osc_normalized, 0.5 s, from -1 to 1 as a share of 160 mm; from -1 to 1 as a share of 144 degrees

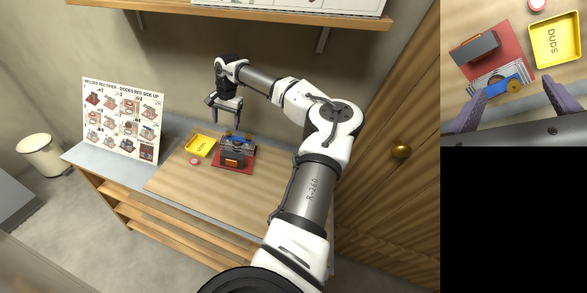R 797 238 1010, -1 0 -100, 13 99 0, 80. Base. Head 23 44. Camera 246 32 1457, 66 27 -70, 38 -92 0

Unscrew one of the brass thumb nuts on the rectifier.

[0.135, -0.028, -0.023, 0.001, 0.000, -0.047, -0.45, 0.000, 0.000, 0.000, 0.000, 0.000]
